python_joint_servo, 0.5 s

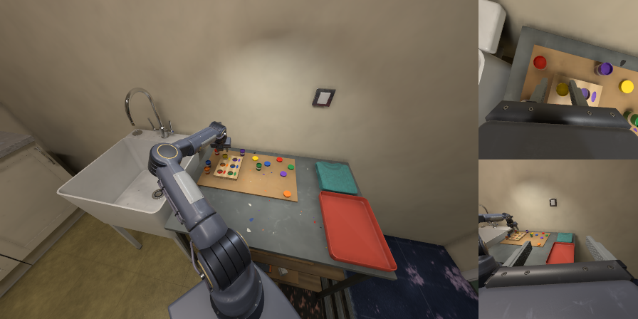R joints 8 -17 -33 111 59 88 69, 334 -287 1225, 57 81 -10, 82 -57 5, 110. L joints 96 50 73 72 103 -56 29, 357 748 891, 26 35 -90, 81 -59 0, 43. Torso joints 486. Base. Head 56 43. Camera 17 69 1506, 41 61 -68, 83 -56 0
right.servo_j([0.134, -0.293, -0.572, 1.929, 1.030, 1.535, 1.207])
right.gripper.move(0.110)
left.servo_j([1.683, 0.881, 1.277, 1.250, 1.790, -0.973, 0.512])
left.gripper.move(0.043)
torso.move(0.486)
base.move(0.000, 0.000, 0.000)
head.move(0.974, 0.746)

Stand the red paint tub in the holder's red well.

left.servo_j([1.567, 0.948, 1.199, 0.977, 1.764, -1.005, 0.542])
left.gripper.move(0.046)
